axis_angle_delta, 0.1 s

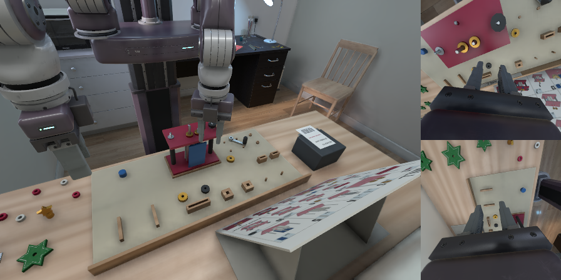R 511 -274 235, 0 0 -100, -100 -2 0, 37. L 462 10 164, 0 0 -100, 56 83 0, 35. Base. Camera 815 -184 497, -67 37 -65, 44 90 5

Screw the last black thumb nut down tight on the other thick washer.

right position: 0.0 0.0 0.0
left position: 1.2 -0.7 -1.0; rotation: 0.00 0.00 1.00 23.0
base: 0.0 0.0 0.0
